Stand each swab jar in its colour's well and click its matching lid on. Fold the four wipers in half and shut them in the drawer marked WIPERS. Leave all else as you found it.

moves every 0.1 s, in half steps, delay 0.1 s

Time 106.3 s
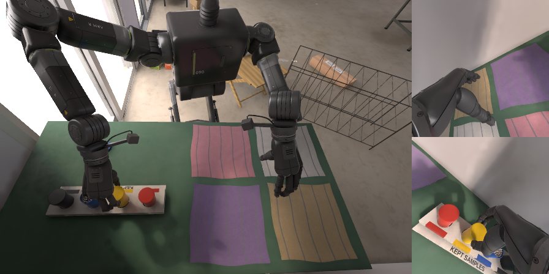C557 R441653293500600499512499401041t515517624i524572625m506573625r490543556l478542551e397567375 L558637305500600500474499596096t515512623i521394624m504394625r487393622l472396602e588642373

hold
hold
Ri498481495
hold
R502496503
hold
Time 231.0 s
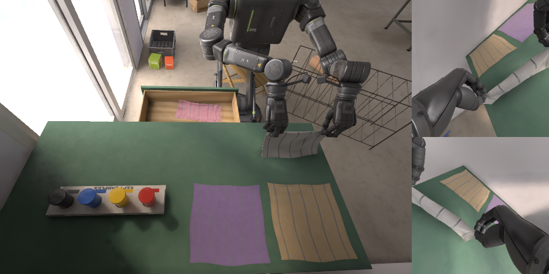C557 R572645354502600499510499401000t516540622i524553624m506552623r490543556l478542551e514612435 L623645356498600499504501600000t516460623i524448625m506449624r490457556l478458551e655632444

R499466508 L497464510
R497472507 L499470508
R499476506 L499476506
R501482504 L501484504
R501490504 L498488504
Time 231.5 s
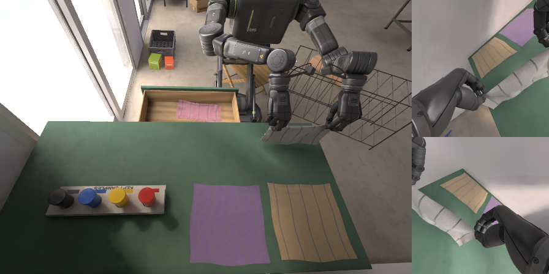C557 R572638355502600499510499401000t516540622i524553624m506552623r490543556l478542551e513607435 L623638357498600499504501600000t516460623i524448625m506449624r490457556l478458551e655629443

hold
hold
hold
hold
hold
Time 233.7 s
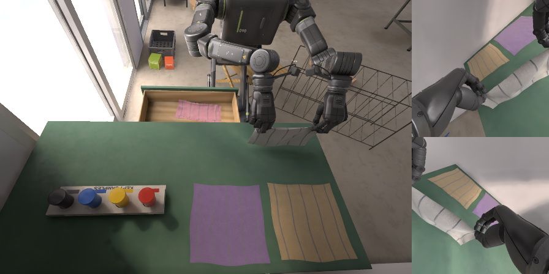C557 R554638350502600499510499401000t516540622i524553624m506552623r490543556l478542551e498607431 L605638352498600499504501600000t516460623i524448625m506449624r490457556l478458551e640628439

B515435500
B515434500
B514437499
B513443499
B512451499
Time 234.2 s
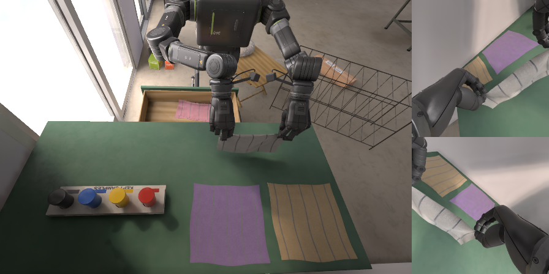C557 R521638342502600499510499400000t516540622i524553624m506552623r490543556l478542551e466607422 L571638343498600499504501600000t516460623i524448625m506449624r490457556l478458551e608628430

B510461500
B507472500
B503485500
hold
hold
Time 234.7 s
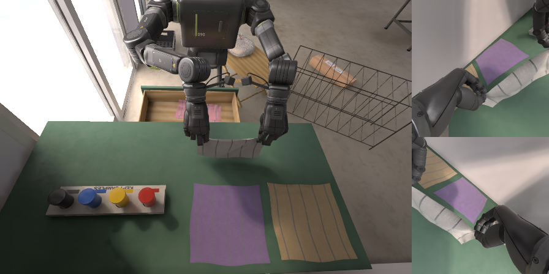C557 R505638337502600499510499400000t516540622i524553624m506552623r490543556l478542551e448607417 L556638339499600499504501600000t516460623i524448625m506449624r490457556l478458551e590628425

hold
hold
hold
hold
hold
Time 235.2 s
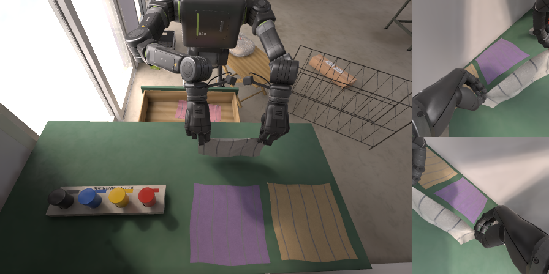C557 R506638338502600499510499400000t516540622i524553624m506552623r490543556l478542551e448607418 L557638339498600499504501600000t516460623i524448625m506449624r490457556l478458551e590628425

hold
hold
hold
hold
hold
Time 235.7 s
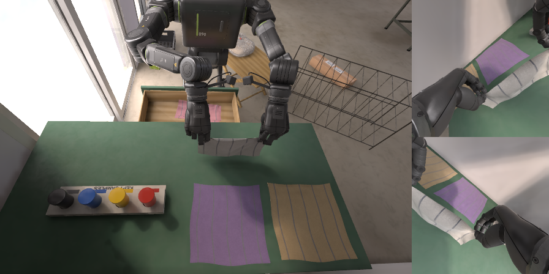C557 R506638338502600499510499400000t516540622i524553624m506552623r490543556l478542551e447607418 L557638339498600499504501600000t516460623i524448625m506449624r490457556l478458551e590628425

hold
hold
hold
hold
hold
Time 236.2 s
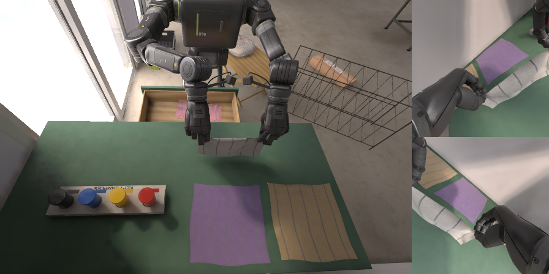C557 R506638338502600499510499400000t516540622i524553624m506552623r490543556l478542551e447607418 L557638339498600499504501600000t516460623i524448625m506449624r490457556l478458551e590628425

hold
hold
hold
hold
hold
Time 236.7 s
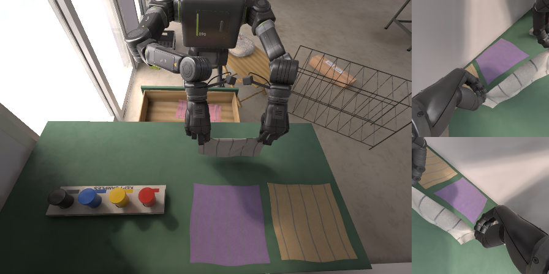C557 R506638338502600499510499400000t516540622i524553624m506552623r490543556l478542551e448607418 L557638339498600499504501600000t516460623i524448625m506449624r490457556l478458551e590628425

R497498507 L497498507
R494498512 L494498512
R488498521 L488498521
R483498532 L482496530
R477498541 L477498541
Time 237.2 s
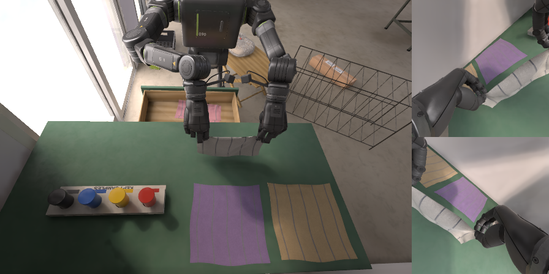C557 R505638340502600499510499400000t516540622i524553624m506552623r490543556l478542551e445607418 L555638342498600499504501600000t516460623i524448625m506449624r490457556l478458551e590629426

R473498549 L475498547
R471496553 L471498553
R470496554 L471496555
R470498554 L471496555
R470498554 L471498553
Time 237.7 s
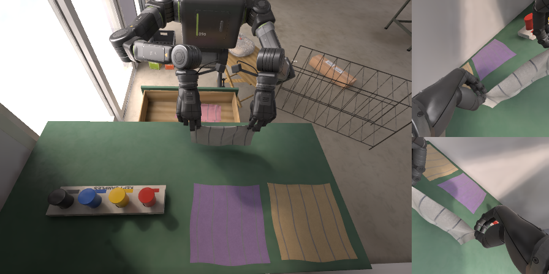C557 R498637352502600498510498400000t516540622i524553624m506552623r490543556l478542551e432610421 L549637354498600498504502600000t516460623i524448625m506449624r490457556l478458551e592635428

R471498553e454500518 L471498553
R472498554 L470500554
R471498555 L471498555
R471498555 L471498555
R470498554 L470498554
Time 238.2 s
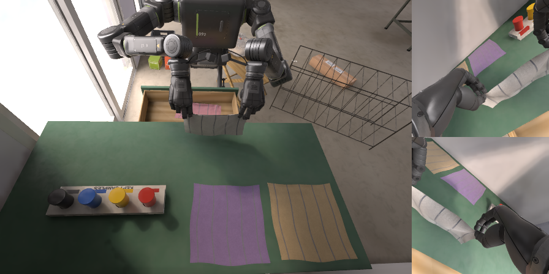C557 R491638365502600499510498400000t516540622i524553624m506552623r490543556l478542551e420611426 L541638367498600498504502600000t516460623i524448625m506449624r490457556l478458551e591639429

R471498553 L471498553e502498499
R471498553 L470498554e512488499
R472498554 L474498553e515482497
R473502556 L472500554e510484497
R474508553 L476508552e512488499
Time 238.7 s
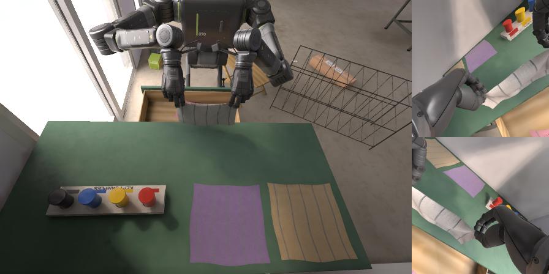C557 R483638378502600499510498400000t516540622i524553624m506552623r490543556l478542551e410612432 L534638380498600498504502600000t516460623i524448625m506449624r490457556l478458551e592639429

R480522544 L479522547e517492503
R488538535 L487538536e523498508
R494550526 L494550526e529504513
R500554520 L500554520e530502515
R500556517500498500500 L500556517e530504515
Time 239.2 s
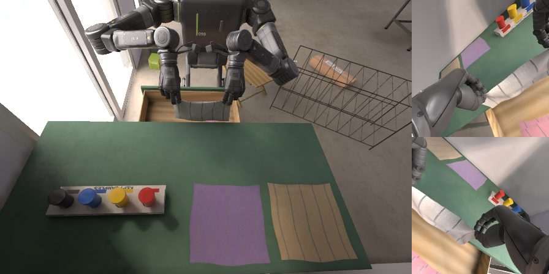C557 R479646387502600499510499400000t516540622i524553624m506552623r490543556l478542551e403615438 L530646389499600499504501600000t516460623i524448625m506449624r490457556l478458551e597638431

R502556516 L502556516e523514515
R502554516 L502556516e516524518
R502556516 L502556516
R500556514 L500556514
R499556513 L499556513
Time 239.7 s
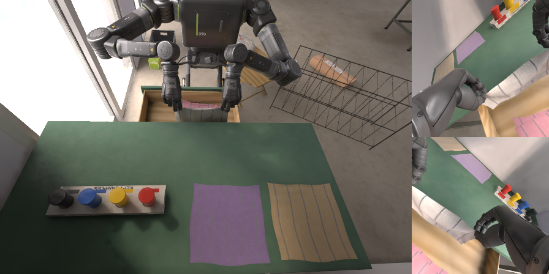C557 R479661391502600499511499401000t516540622i524553624m506552623r490543556l478542551e401622441 L530661393498600499504501600000t516460623i524448625m506449624r490457556l478458551e603642435

R500556514 L500556514
R500554520e495520511 L501554519
R499548530 L501548529
R499542540 L499542540
R499538547 L499538547
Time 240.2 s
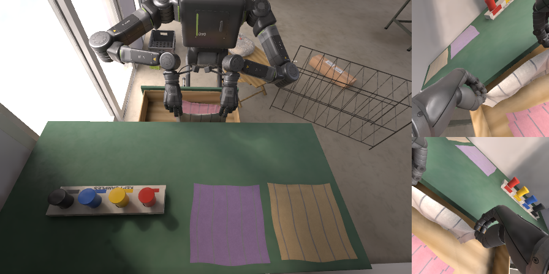C557 R479674396502600499511499401000t516540622i524553624m506552623r490543556l478542551e399628444 L530674397498600499504501600000t516460623i524448625m506449624r490457556l478458551e605650440

R499534547 L499536550
R499536547 L499536547e507518520
R500540544 L499540543e507518520
R500542542 L499542540e506520523
R499544540 L499544540e506524525
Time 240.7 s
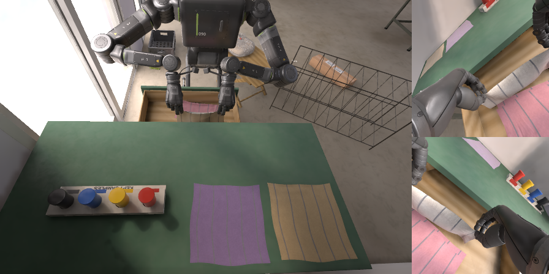C557 R479684407502600499511499401000t516540622i524553624m506552623r490543556l478542551e397633448 L529684408498600499504501600000t516460623i524448625m506449624r490457556l478458551e607655446

R499544540 L500544542e506524525
R499544540 L499544540e506522525
R499542540 L499542540
R501538539 L499538540
R500532537 L500532537
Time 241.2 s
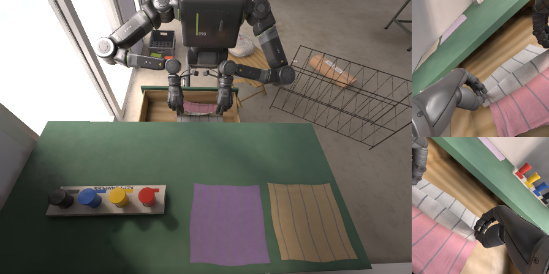C557 R478696416502600499511499401000t516540622i524553624m506552623r490543556l478542551e396639453 L529696418498600499504501600000t516460623i524448625m506449624r490457556l478458551e608661452

R500522532 L500522532
R499512523 L500512524
R499506516 L502506516
R500502507
hold
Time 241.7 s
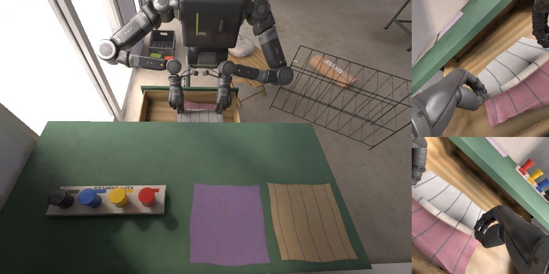C557 R478700422502600499511499401000t516540622i524553624m506552623r490543556l478542551e396643456 L529700424498600499504501600000t516460623i524448625m506449624r490457556l478458551e609665457

hold
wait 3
L502500499
R502498499
hold
hold
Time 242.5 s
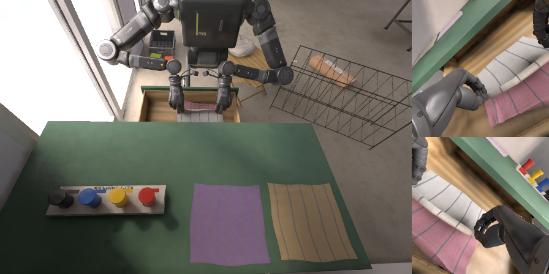C557 R478700422502600499511499401000t516540622i524553624m506552623r490543556l478542551e396643456 L529700424498600499504501600000t516460623i524448625m506449624r490457556l478458551e609665457

hold
R501498502t500506498i499497499m500499500 Lt500492497i499504498m500502499l500500501
R501498504t499498500i500505500m501506501r500500503l500500502 L500498503t500502500i500496500m501494501r500501502l500500503
Rt499488502i500513501m501514502r500498508l501497505 L501498504t499512501i500486500m501485501r500502507l501502506
R500498507t499484502i500515501m501516502r500499506l501496506 L500498507t499516502i500484500m500483501r500502505l501502507
Rm500511501l501498505 L500498507
R500496507r500500502l500500503 L499496506r500500502l500501503
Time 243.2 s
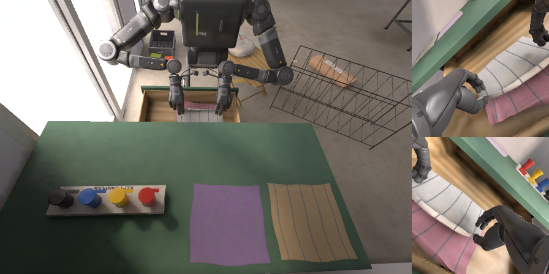C557 R478700423502600499511499401024t515528624i524566625m507567625r490541563l479538557e396643456 L529700425498600499504501600023t515472624i524434625m506433625r490459562l479460558e609665457

R500492503r500500502 L500492503
R500488500l500500501e501490492 L502486499r500500502
R502476496r500499501 L502476496r500500502
R503466493r500499501 L501466494
R501452492 L501452492r500500502e493482476
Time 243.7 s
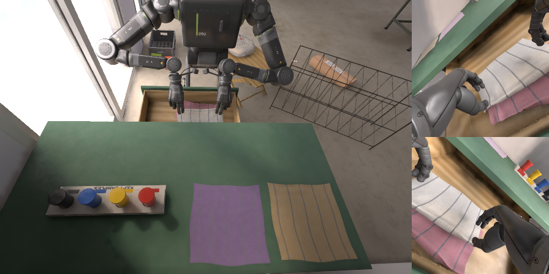C557 R478697423502600499511499401030t515524624i524569625m506569625r490541565l478539559e396642455 L529697425498600499504501600030t515476625i524431625m506430625r490459565l478461560e609665456

R501442487 L502442489e492478471
R504434482 L503434480e492474469
R506432474497500500500 L506432474497498500500e494472470
R510434466496500501500 L510434466496498501500e499470471
R511436460496500501500 L512436462496500501500
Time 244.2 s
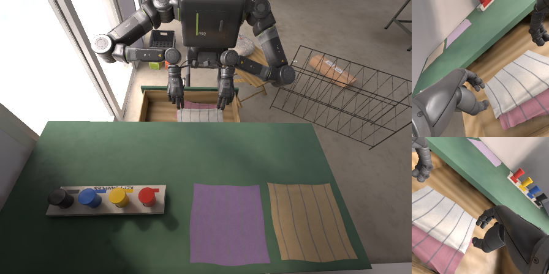C557 R479683418502600498511498401030t515524624i524569625m506569625r490540566l478539559e396636451 L530682420498600498503502600030t515476625i524431625m506430625r490460566l478461560e607659449

R513440459494500499500 L515442460496500501500
R512440455494500499500 L516440457493500500500
R514442454493500500500 L516444454493500500500
R515446452492500499500 L517448451493500500500
R518452453492500499500 L518454450493500500500
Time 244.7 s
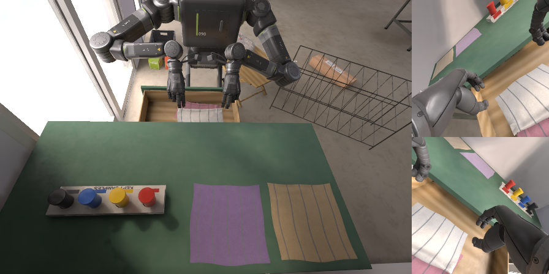C557 R482668407502600493511493401030t515524624i524569625m506569625r490540566l478539559e399629445 L533668409498600493504507600030t515476625i524431625m506430625r490460566l478461560e608652444

R518460453492500499500 L518458453490500500500
R515468460493500500500e517482478 L515466462
R511474470494500499500 L513474471493500500500
R508480480494500499500 L509482481
R505488489 L506488488e506488498
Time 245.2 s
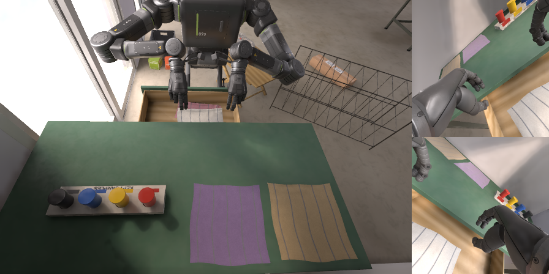C557 R485660396503599488510487401030t515524624i524569625m506569625r490540566l478539559e403625439 L537660398498599487504513599030t515476625i524431625m506430625r490460566l478461560e610646442

R502494496
hold
R501498502
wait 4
R500498503 L500498503
hold
hold
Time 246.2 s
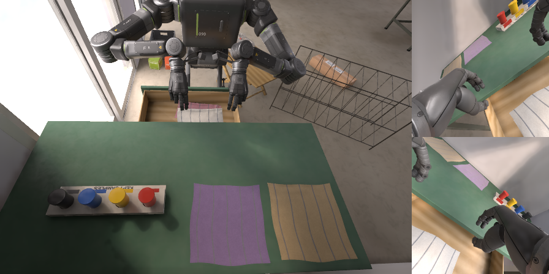C557 R486659395503599486510486402030t515524624i524569625m506569625r490540566l478539559e404625439 L537659397498599487504513599030t515476625i524431625m506430625r490460566l478461560e611645441

R502498499 L500498497
R503498493 L503498490497500500500
R506498481497500500500 L505498479496500501500
R508500470494500499500 L508500470496500501500
R513500459493500500500 L511500457493500500500
R513502449493500500500 L516500447493500500500
